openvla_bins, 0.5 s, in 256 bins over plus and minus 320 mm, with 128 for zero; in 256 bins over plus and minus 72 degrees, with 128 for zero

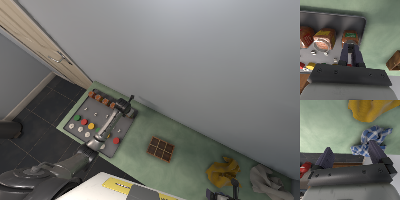R 358 506 567, 0 36 93, 97 24 -9, 94. L -161 98 811, 0 36 93, 83 51 -20, 13. Base. Head 15 69. Camera 883, 0 -36 -93

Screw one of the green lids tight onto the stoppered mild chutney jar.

128 128 128 128 128 128 255 128 127 125 128 128 127 53 128 128 128 128 128
